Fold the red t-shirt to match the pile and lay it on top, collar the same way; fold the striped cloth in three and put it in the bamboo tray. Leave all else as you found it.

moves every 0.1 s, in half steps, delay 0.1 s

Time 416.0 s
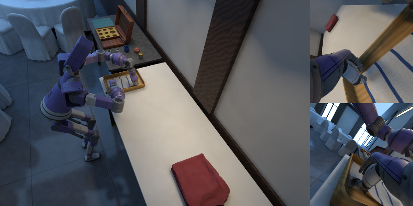C548 R413843605485589544472454584026t515527624i521567625m504567625r488567622e446786497 L466842620513596526466480592020t515470625i521436626m504436626r487436622e384788653

R503494492 L501494496
R503494492500502500500 L503494494
R503494492 L503492494
R504494490 L501490493
R506494492 L501492493
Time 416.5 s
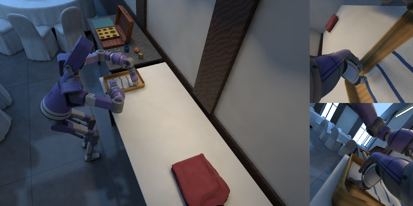C548 R413842602486589544473454585026t515527624i521567625m504567625r488567622e446784494 L466839619513596526466479592020t515470625i521436626m504436626r487436622e385787652

R503494492 L501494496
R503492492 L501494496
R503494492 L503492494
R503492494 L503492494
R503492494 L501492496
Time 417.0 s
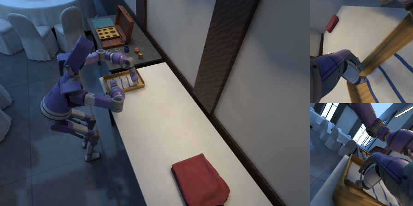C548 R415840600486589544473454585026t515527624i521567625m504567625r488567622e446779493 L467837617513596526466479592020t515470625i521436626m504436626r487436622e386787652

R504492493 L501492496
R501492493 L501492496
R501492493 L503492497
R503492494 L503492497
R503490494 L501492496
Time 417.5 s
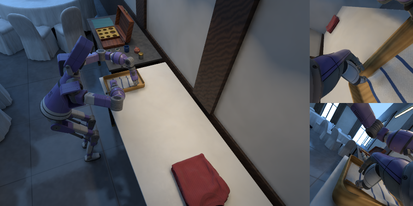C548 R415838598486589544473454585026t515527624i521567625m504567625r488567622e446774492 L467835616513596526466479592020t515470625i521436626m504436626r487436622e387786651

R500490494 L501492496
R503490494499500499500 L500492497
R503490494 L500492497
R501490496497500500500 L500492497
R501490496 L501490496
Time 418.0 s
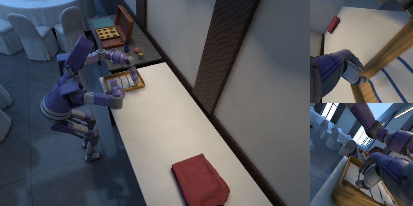C548 R416835597486589543473455585026t515527624i521567625m504567625r488567622e446769492 L467833616513596526466479592020t515470625i521436626m504436626r487436622e387785651

R501490496 L503490497
R501490496 L503492497
R500490497 L500490497
R501488499499500499500 L500490497
R503490497 L501492499
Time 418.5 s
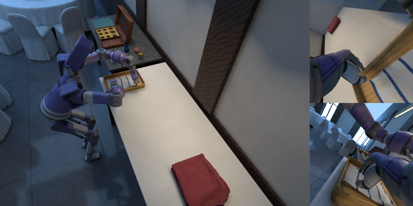C548 R416832596486590542473455585026t515527624i521567625m504567625r488567622e445764492 L468830615513596526466479592020t515470625i521436626m504436626r487436622e388783651

R501490496497500500500 L503492497
R500490497 L501490499
R501488499 L500490500
R501488499 L500492497
R500490497499498499500 L500492497
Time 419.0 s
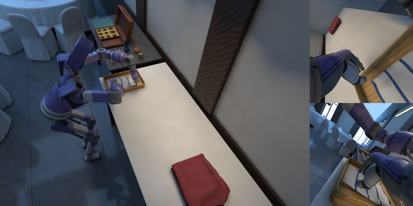C548 R417829595487590541473457586026t515527624i521567625m504567625r488567622e444757493 L468828614513596526466479592020t515470625i521436626m504436626r487436622e388782650

R500490497 L501492499
R501488499499500499500 L500490500
R501488499 L501490499
R503488497 L501492499
R501490499497500500500 L500492500
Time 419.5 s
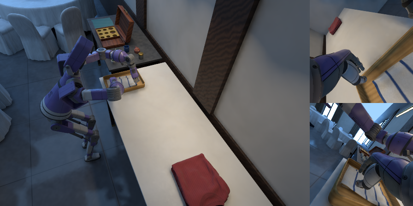C548 R417826594487591540472458586026t515527624i521567625m504567625r488567622e443751495 L468825614513596526466479592020t515470625i521436626m504436626r487436622e389781650

R500490500 L500490500
R500490500 L500492500
R499494499
hold
L500500500
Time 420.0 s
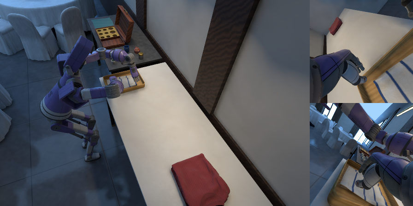C548 R417824594487591539472459587026t515527624i521567625m504567625r488567622e442747495 L468824614513596526466479592020t515470625i521436626m504436626r487436622e389780650

hold
hold
Re503512492
Re506524483
Re506526483
hold
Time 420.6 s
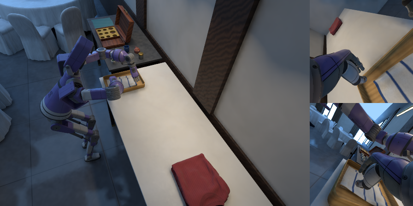C548 R417824594487591539472459587026t515527624i521567625m504567625r488567622e443751493 L468824614513596526466479592020t515470625i521436626m504436626r487436622e389780650

Re501510496 L500500500
hold
Re501508493
hold
Re501508496
